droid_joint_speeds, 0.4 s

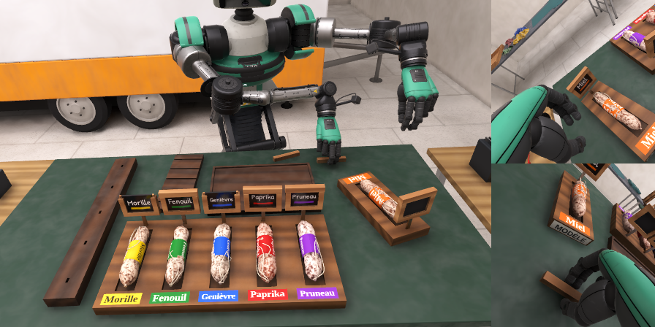R joints 80 -11 -95 80 36 -98 105, 439 177 835, 2 -3 -100, 97 -24 3, 22, tips 15 29 124, 23 66 125, 6 66 126, -10 40 66, -21 39 60. L joints 98 55 -75 84 80 -69 15, 630 268 1049, 1 0 -100, -96 27 -1, 23, tips 15 -28 124, 24 -66 125, 6 -66 125, -10 -40 66, -22 -39 60. Torso joints 233. Base. Camera 1283 -312 1485, -80 18 -57, 26 96 -5

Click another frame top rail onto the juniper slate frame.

[0.00, 0.00, 0.00, -0.01, 0.00, 0.01, 0.00, 0.91, -0.001, 0.020, 0.000, 0.000, -0.021, 0.001, 0.000, -0.021, -0.001, 0.000, 0.000, 0.000, 0.000, 0.000, 0.000, 0.00, 0.00, 0.00, -0.01, 0.00, 0.00, 0.00, 0.76, 0.000, 0.000, 0.000, 0.000, 0.000, 0.000, 0.000, 0.000, 0.000, 0.000, 0.000, 0.000, 0.000, 0.000, 0.000, 0.000, 0.000, 0.000, 0.000]
